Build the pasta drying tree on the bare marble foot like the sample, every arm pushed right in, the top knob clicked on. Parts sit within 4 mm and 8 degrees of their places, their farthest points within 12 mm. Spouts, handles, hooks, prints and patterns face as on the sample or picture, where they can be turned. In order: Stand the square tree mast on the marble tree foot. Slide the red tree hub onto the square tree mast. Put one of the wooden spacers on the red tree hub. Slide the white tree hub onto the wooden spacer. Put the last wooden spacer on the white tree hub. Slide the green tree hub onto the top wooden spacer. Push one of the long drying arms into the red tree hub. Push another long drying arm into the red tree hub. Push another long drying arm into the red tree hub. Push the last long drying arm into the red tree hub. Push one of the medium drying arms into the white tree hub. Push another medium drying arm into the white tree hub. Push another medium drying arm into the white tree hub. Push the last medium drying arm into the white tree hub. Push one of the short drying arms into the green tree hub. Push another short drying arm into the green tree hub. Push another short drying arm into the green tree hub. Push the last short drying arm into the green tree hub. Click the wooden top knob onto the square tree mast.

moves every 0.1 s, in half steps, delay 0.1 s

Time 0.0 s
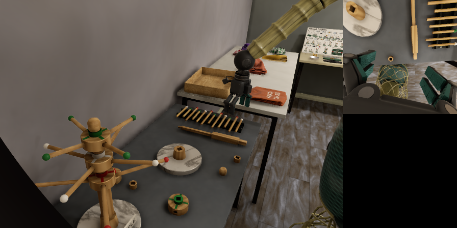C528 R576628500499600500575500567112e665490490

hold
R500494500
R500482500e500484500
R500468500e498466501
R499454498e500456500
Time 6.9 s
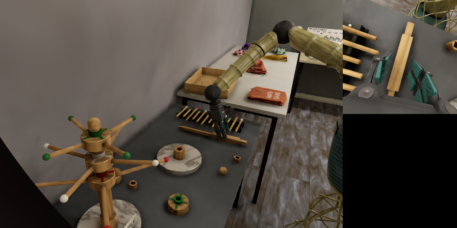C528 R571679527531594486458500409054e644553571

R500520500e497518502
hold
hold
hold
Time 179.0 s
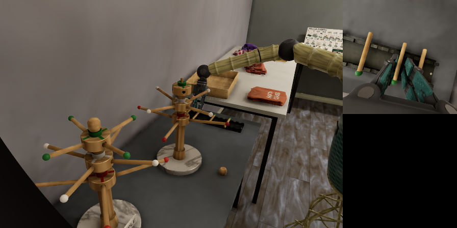C528 R542673589486595472412500547020e661578579

R500498500
hold
R499496498
R499496498
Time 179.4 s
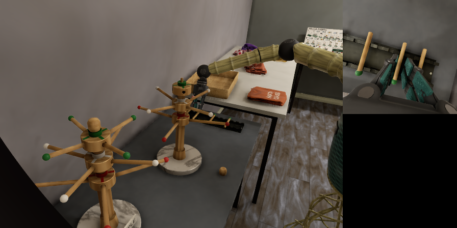C528 R542673589486595473412500547020e661578580

hold
hold
R499508498
R500518500
R502530499
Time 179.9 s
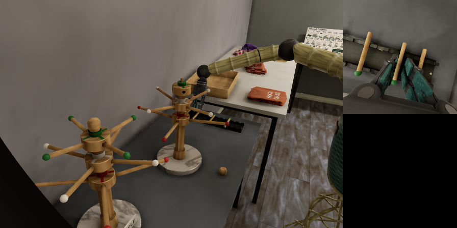C528 R542674589486595473412500547020e661578579

R502536499501500502500
R502530499
R500518500
hold
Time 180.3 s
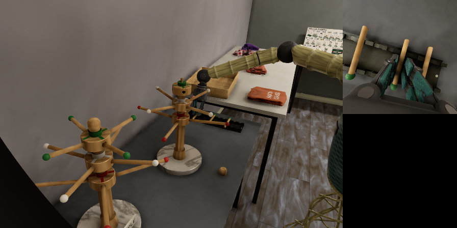C528 R542681589485595473412500547020e660581579

hold
R502498499500500500480
hold
hold
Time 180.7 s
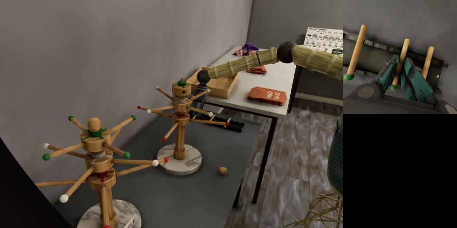C528 R543681589485595473412500547011e659581579

R499500498
hold
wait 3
R499490498
R500480497
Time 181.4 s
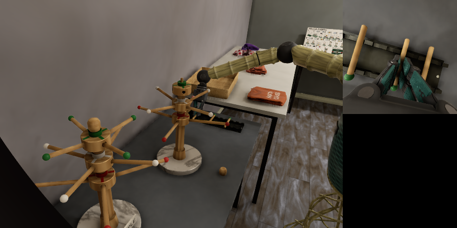C528 R543681589485595473412500547010e659581579

R503462488502500499500e514482505
R504444475e516474505
R504428458502500499500e519464506
R501420443502500499500
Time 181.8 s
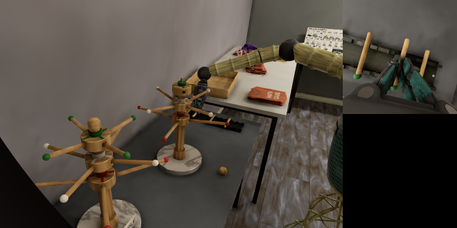C528 R543674587485595474412499547010e662577580

R495414432503498498500
R489412427502498496500
R478414425502500496500e490456493
R469416426
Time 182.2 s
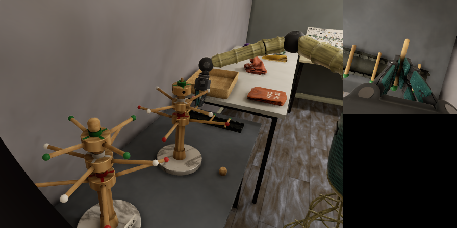C528 R542656573487596476411499546010e665566580

R462418431503500498500
R454418432
R448422431503498498500e448462476
R442422431e443464472
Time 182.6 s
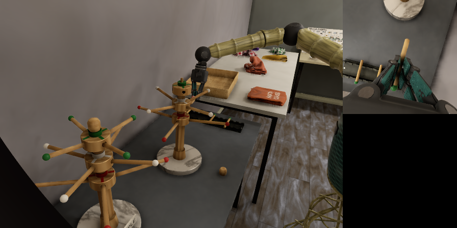C528 R534638558488597478412499547010e658555577

R438426434503494498500e437464467
R434428436503486498500e430468462
R433432435502474499500e422474457
R430436434502462499500e418478451
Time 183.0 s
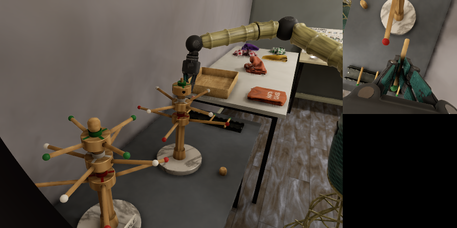C528 R521621543491597480409500542010e644548569

R429438436503450500500e410484444
R428442431503440500500e407490436
R427446429503432500500e403494427
R427448427503428500500e401496418
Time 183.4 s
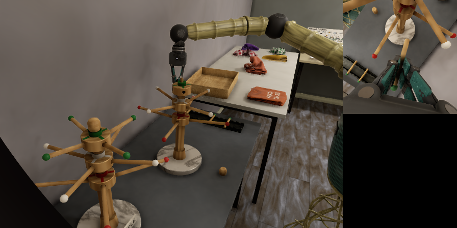C528 R505607529499598479400500506010e625544557

R431452424504424502500e404494411
R434458422504422502500e410498407
R440462420501420502500e415502403
R446470418501418502500e424500402
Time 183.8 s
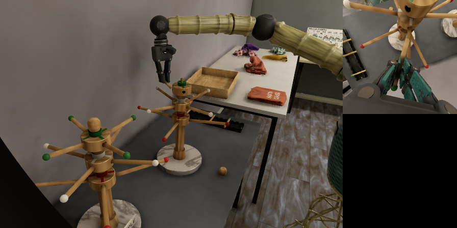C528 R490597512510598484413500450010e603544537

R454476412502418503500e435498406
R464480410502420503500e448496414
R477486410500420503500e461494429
R490492414500424503500e475492449
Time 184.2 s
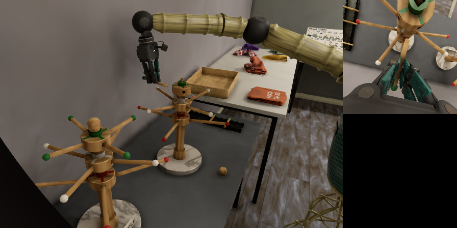C528 R480591493516598493458500409010e589543517

R503498429501436502500e489490471
R510500446501448502500e497494490
R513502466498466501500
R511502485498480501500
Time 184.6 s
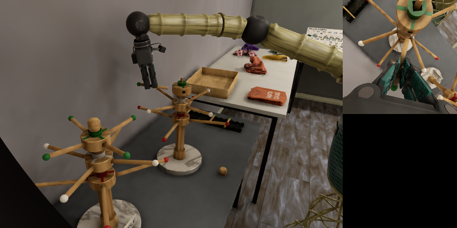C528 R479590477516599502507501400010e585542509

hold
hold
hold
hold
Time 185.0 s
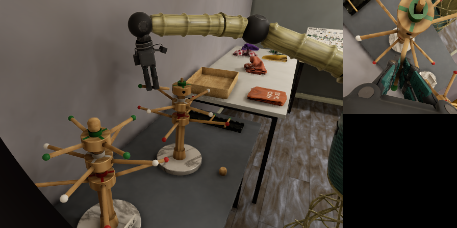C528 R480590475516599503516500401010e586541510

hold
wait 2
R500502500
hold
hold
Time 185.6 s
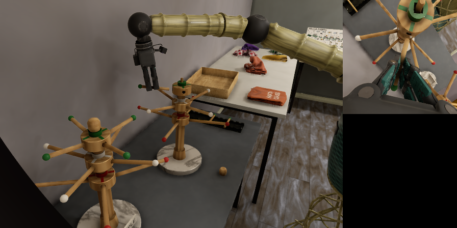C528 R480591475516599503516500401010e586541510

R502498499
hold
R503498500
R506500501
R511500502
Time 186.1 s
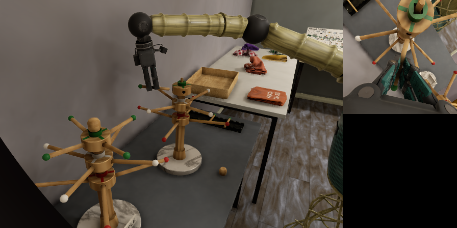C528 R481591475516599503515500401010e586541511

R514500502500498500500
R518500504
R518500504
R518500504
